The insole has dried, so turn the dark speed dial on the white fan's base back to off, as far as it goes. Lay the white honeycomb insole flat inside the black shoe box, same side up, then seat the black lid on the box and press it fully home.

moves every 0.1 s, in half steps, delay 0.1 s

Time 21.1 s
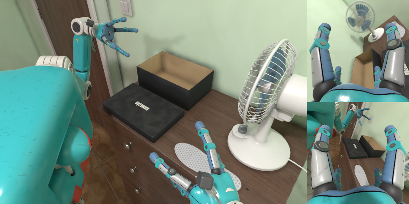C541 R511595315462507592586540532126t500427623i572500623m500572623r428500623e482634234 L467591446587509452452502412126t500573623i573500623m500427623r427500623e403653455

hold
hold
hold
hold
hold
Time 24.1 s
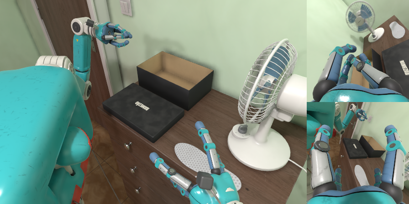C541 R511595315462507592586540532126t500427623i572500623m500572623r428500623e482634234 L467591446587509452452502412000t500483616i512500618m500479624r488500618e403653455

Lt500510505i507500486m500502481r493500486
Lt500504501m500497494
Li503500498m500499497r497500498
hold
hold
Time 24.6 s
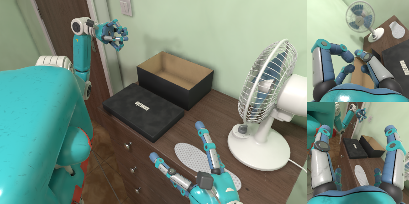C541 R511595315462507592586540532126t500427623i572500623m500572623r428500623e482634234 L467591446587509452452502412005t500499623i519500591m500481592r481500591e403653455

hold
hold
hold
hold
L508498493496500505500
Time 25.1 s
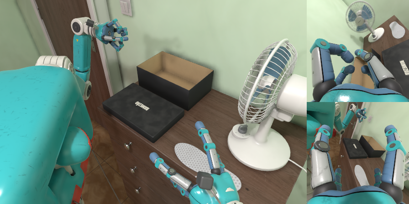C541 R511595315462507592586540532126t500427623i572500623m500572623r428500623e482634234 L467591446587509452452502412005t500500623i519500591m500481591r481500591e403653455

L521500486490502510500
L540504478482502517500
L556506470476502525500
L570508461470504533500
L581510453465504536500
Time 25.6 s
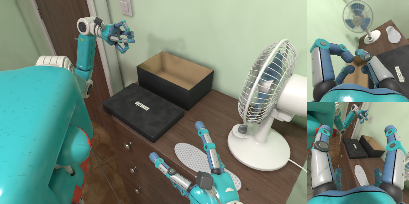C541 R511595315462507592586540532126t500427623i572500623m500572623r428500623e482634234 L475592442585514450451486414005t500500623i519500591m500481591r481500591e404651458

L583514448465502539500
L582514439467498540500
L578516434468494541500
L577518428472492544500
L574520423473490545500
